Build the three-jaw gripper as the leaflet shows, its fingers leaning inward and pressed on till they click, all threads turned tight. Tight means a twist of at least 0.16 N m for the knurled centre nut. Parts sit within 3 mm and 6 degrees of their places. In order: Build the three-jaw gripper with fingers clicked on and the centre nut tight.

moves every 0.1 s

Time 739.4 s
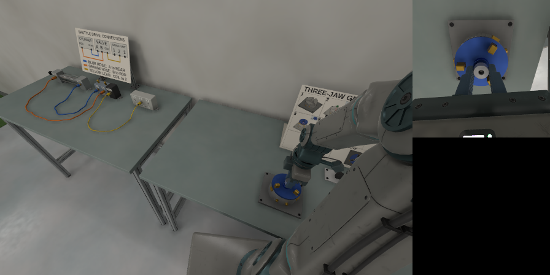C547 R575645331500600500457500410025e553521275

R500500500500562500500
R500500500500562499500
R500500499500563499500
R500500499500563500500
R500500499501563500500
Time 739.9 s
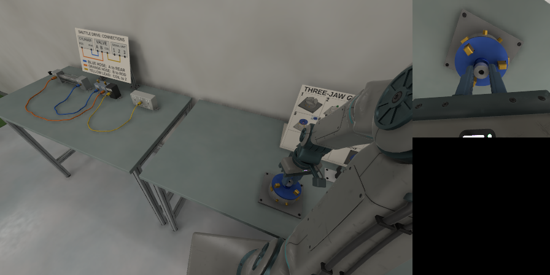C547 R575645331500600500400500499025e552521276

R500500499500563500500
R500500499500563500500
R500500499500562500500
R500500499500562500500
R500500500500563500500
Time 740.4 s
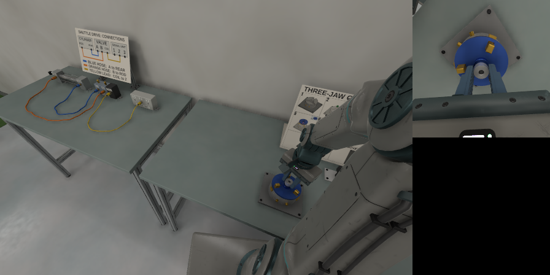C547 R575645331500600500455500589025e551521276

R499500500500563500500
R499500500500563500500
R499500500500563500500
R500500500500563500500
R500500500500562500500
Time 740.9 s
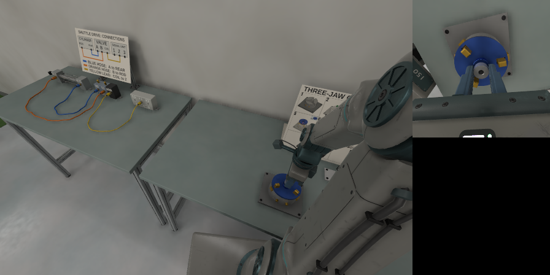C547 R575646331500600500561500579025e550521277

R500500500500562499500
R500500500500563499500
R500500500500559500500
R500500500501538500500
hold
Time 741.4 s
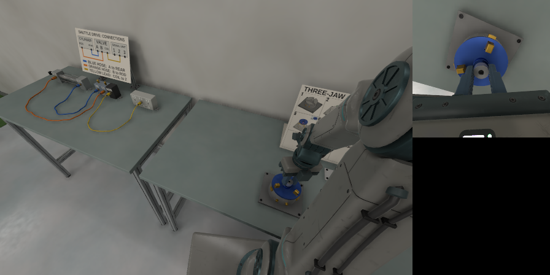C547 R575646331500600500600500503025e549521277

R500500500500503500500
hold
hold
R500500500500475500510
R500500500500450500508
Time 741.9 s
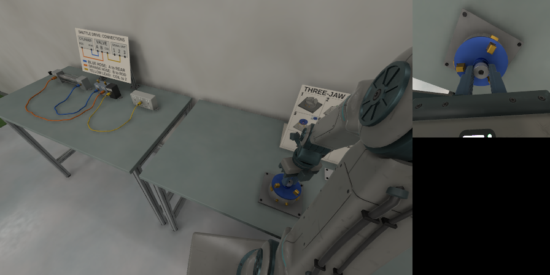C547 R575646331500600500597500524035e549521277

R500500500500438500500
R500500500500437500500
R500500500500437500500
R500500500500437500500e505500497
R500499500499438500500
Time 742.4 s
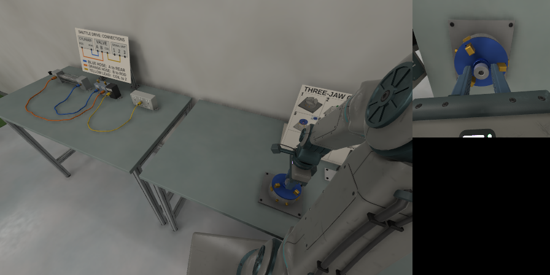C547 R575646331501600500520500598033e550521277

R501499500499438500500
R499500500500437500500
R500501500500437501500
R500500500499438501500
R500500500499438500500
